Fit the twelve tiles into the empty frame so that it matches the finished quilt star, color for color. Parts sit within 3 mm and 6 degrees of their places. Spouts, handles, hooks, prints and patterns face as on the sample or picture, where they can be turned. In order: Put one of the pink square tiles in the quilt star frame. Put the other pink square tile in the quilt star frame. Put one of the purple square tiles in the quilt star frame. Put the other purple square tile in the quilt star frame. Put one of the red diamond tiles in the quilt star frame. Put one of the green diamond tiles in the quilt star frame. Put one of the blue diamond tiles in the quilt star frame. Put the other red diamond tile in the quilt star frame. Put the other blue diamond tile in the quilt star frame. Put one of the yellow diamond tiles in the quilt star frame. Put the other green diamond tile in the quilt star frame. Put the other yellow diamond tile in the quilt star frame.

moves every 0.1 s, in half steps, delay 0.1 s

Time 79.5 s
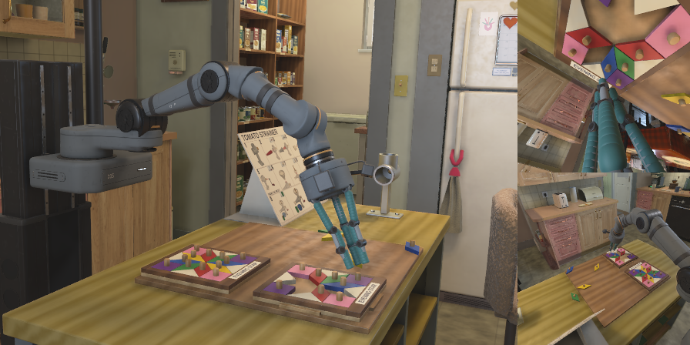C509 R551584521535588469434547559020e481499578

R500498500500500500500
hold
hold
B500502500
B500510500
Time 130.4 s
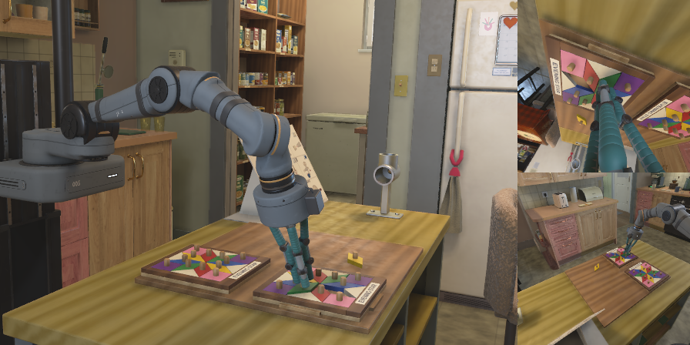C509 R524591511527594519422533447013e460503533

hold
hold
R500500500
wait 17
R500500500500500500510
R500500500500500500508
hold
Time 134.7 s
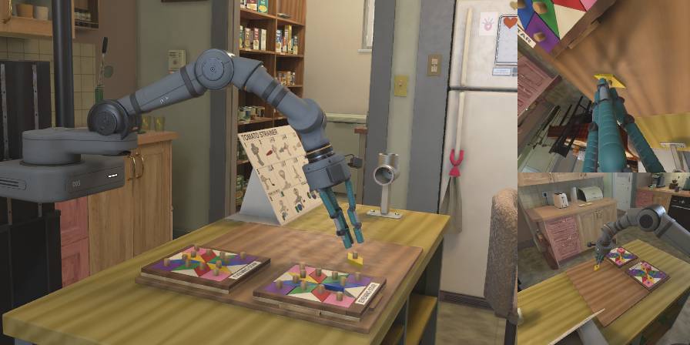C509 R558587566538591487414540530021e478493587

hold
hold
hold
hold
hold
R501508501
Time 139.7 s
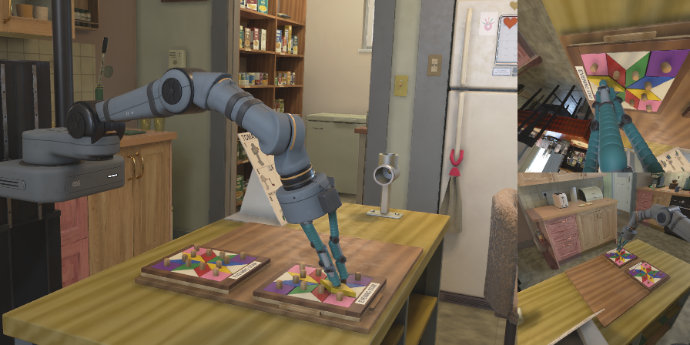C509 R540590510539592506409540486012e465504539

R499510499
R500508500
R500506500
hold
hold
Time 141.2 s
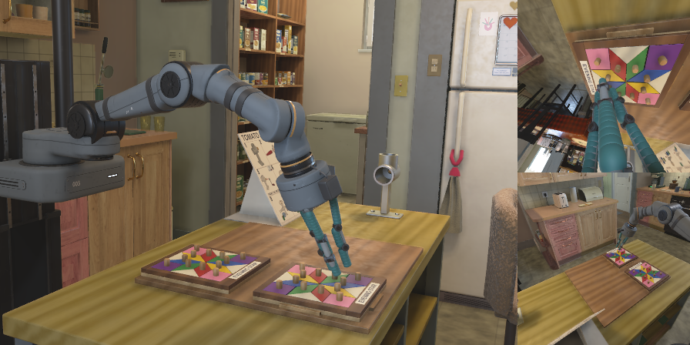C509 R540581510540592505409540486021e464500540

R499448501
R500466500
R500480500
hold
hold
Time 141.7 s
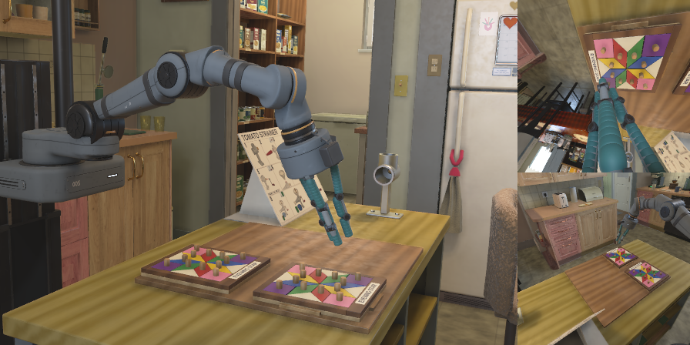C509 R540568510539592505409540486021e463496541

hold
hold
hold
hold
hold
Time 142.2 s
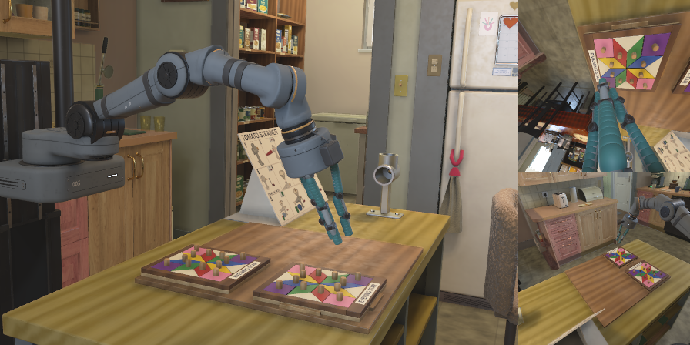C509 R540568510539592505409540486021e463496541

hold
hold
hold
hold
hold
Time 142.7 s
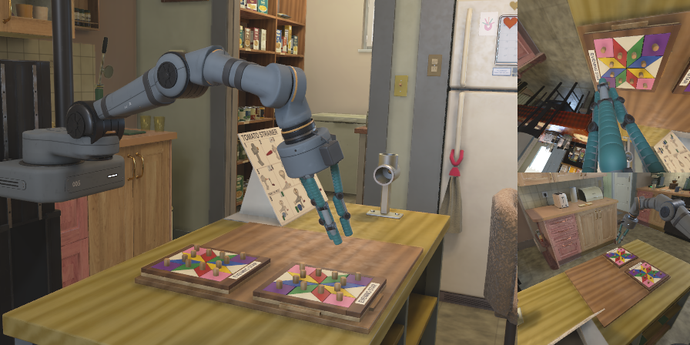C509 R540568510539592505409540486021e463496541

done
